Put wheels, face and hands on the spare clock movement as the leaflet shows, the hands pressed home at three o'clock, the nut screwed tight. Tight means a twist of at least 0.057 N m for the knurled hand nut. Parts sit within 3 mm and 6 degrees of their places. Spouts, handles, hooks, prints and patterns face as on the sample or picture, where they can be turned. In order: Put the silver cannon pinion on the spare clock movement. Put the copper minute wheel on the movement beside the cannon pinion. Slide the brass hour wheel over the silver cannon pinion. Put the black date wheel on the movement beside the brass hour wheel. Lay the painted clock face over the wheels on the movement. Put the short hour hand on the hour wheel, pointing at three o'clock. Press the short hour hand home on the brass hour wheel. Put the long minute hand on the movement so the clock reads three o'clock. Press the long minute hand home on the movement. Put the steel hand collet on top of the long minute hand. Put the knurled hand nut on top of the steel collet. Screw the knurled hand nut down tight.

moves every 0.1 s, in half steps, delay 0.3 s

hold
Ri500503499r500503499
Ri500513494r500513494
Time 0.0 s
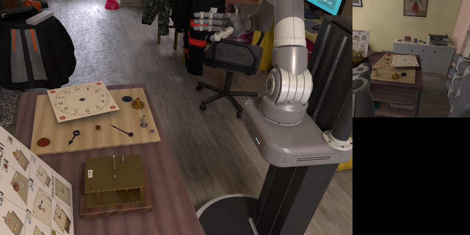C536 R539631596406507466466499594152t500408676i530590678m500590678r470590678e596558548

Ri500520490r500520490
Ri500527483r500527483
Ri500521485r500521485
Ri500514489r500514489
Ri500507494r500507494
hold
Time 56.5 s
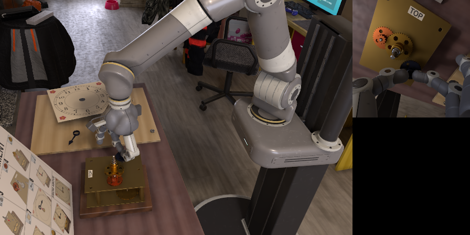C536 R470672439502600498440503580006t500483658i530595676m500512660r470595676e549545448

hold
R500502500
hold
hold
Rt500504498m500495498
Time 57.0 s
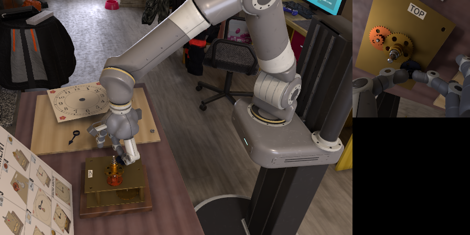C536 R470676439502600498440503580006t500483658i530595676m500512660r470595676e547546447

Rt500501499m500498499
Rt500499500m500501500
Rt500498500m500502500
Rt500496500m500504500
Rt500495500m500505500
Rt500497500i500511494m500505500r500511494
Rt500499500i500517491r500520489
Ri500517490r500520488
Ri500515490r500514491
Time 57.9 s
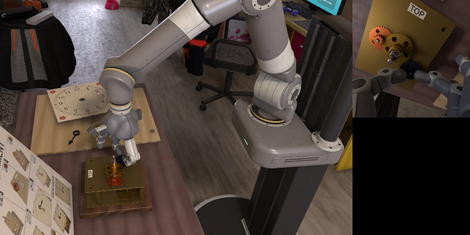C536 R470676439502600498440503580014t500479658i530595676m500516660r470595676e547546447

Ri500513490r500511492
Ri500510492r500509493
R500498500i500506495
R500496500
R500490500
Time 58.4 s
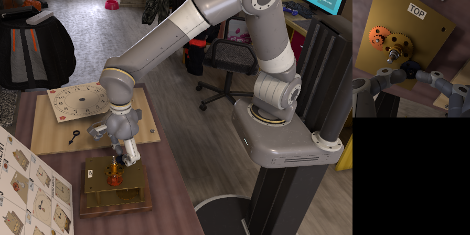C536 R470676439502600498440503580017t500479658i530620661m500519660r470621661e547546447

R500474500i500501499
R500456500
R500440502
R500432500
R500446500
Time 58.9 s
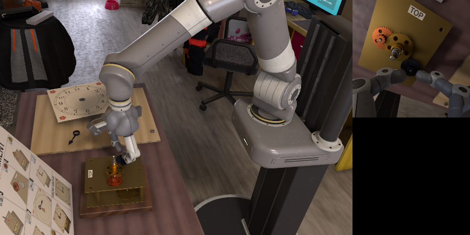C536 R470672439501600498440503580017t500479658i530624657m500519660r470624658e548545448

R500464500
R500484500
R500496500
R500500500
hold
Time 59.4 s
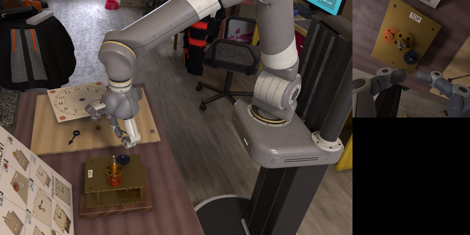C536 R470658439501600498440503580017t500479658i530625657m500519660r470624657e555541453

hold
Rt500498503i500499502m500503503r500499501
Rt500483514i500491508m500518513r500491507
Rt500460521i500479515m500544520r500479515
Rt500443516i500472518m500558515r500472518
Rt500448506i500475514m500551504r500476514
Rt500464497r500485507
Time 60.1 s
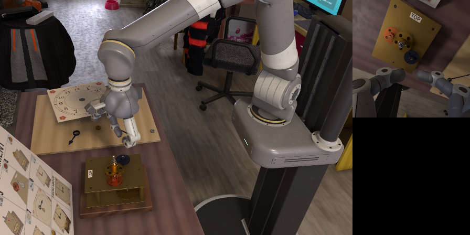C536 R470658439502600498440503580026t500475663i530622659m500524665r470622659e555541453

Rt500481495i500493503m500513497
hold
hold
R497500507498502500500t500507499i500491500m500492499r500492500
R497502515498506500500t500511500i500488500m500488500r500488500
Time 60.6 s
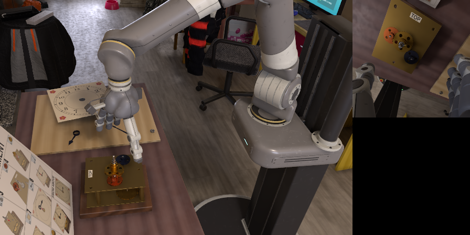C536 R470658439502600498440503580152t500411677i530592678m500589679r470591678e555541453

R494504530494512501500t500511499i500489499m500489499r500489499
R490506541492516502500t500509499i500490499m500489499r500489499
R489508553490520502500t500507500i500489500m500489500r500489500
R488508560488522502500t500506500i500488500m500488500r500487500e493498516
R486508562487522505500t500507500i500488500m500488500r500487500
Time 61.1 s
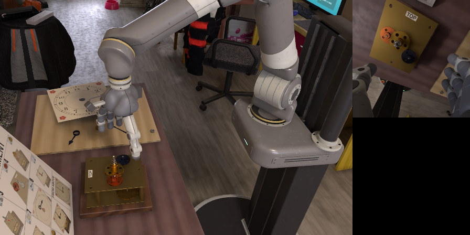C536 R470658442501600496444504583137t500418676i530579678m500578678r470579678e554540454

R486510560489524504500t500507500i500488500m500488500r500488500
R486510562488524502500t500508499i500488500m500488500r500488500
R486510562488524502500t500509499i500488500m500488500r500488500
R486508560489524504500t500510500i500488500m500488500r500488500
R488508560489524504500t500510500i500488500m500488500r500488500
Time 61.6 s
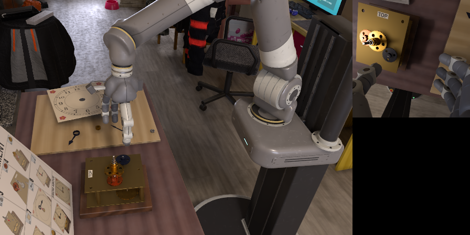C536 R466661458496599485462512592109t500429676i530561678m500560678r470560678e552540459

R488510562488524502500t500511500i500488500m500488500r500488500
R486510562488524502500t500511500i500488500m500488500r500488500
R486510560489524504500t500511500i500488500m500488500r500488500
R488510560489522504500t500512500i500488500m500488500r500488500
R488510560488522502500t500512500i500489500m500490500r500490500
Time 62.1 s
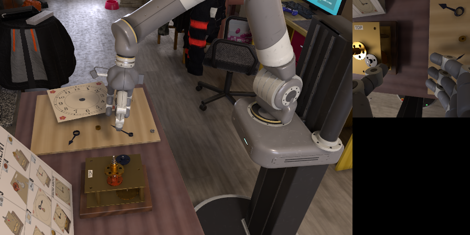C536 R462663475489596475484523596077t500442676i530543678m500542678r470542678e547541466

R486508560488524502500t500512500i500495500m500495500r500495500
R486508560489524504500t500512500i500496500m500496500r500497500
R488508562489524504500t500512500m500498500
R488510560488524502500t500508500i500499500m500499500r500500501
R486512560488524502500t500502499i500498500m500498500r500497500
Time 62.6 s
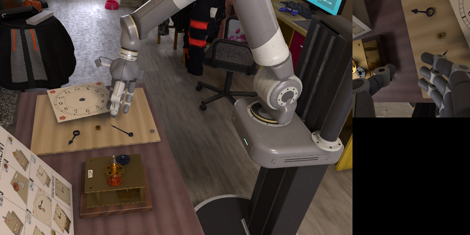C536 R458666491480593468505534594045t500458676i530527678m500526678r470526678e540544472

R486510560489524504500t500503500i500499500m500499500r500499500
R488510560489524504500
R488510560488524502500t500505499i500498499m500498499r500498499
R487510558488524502500t500501500i500501500m500501500r500500499
R487510558489524504500t500503500i500499500m500499500r500499500
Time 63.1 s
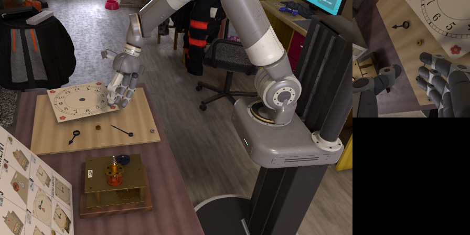C536 R454669508470588463524545586032t500468676i530524678m500524678r470524678e533548480

R488508560489524504500i500501500m500501500r500501500
R488510560488524502500t500502500i500499500m500499500r500499500
R486510560488524502500i500501500m500501500r500501500e475526528
R487510558489524504500
R487510558489524504500
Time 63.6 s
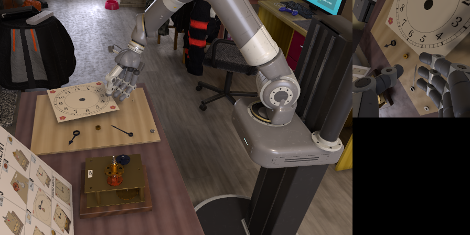C536 R450671524459582461541555573028t500473676i530524678m500523678r470523678e526553490

R490510559489524504500
R488510560489524504500
R487512556488524502500
R488514550488524502500
R492518538491522504500
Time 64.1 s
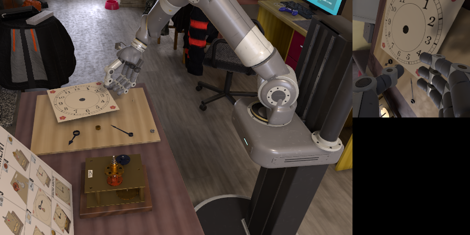C536 R446674541448577463554564555028t500473676i530524678m500524678r470524678e521560499

R495518527493518504500
R499514513494512501500
R499512504498508500500
R500506502
R500502500500502500500
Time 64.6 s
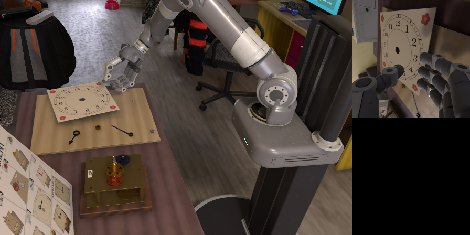C536 R443678553439571466562570536028t500473676i530525678m500524678r470524678e517567506

hold
hold
hold
R502508500
R502522498
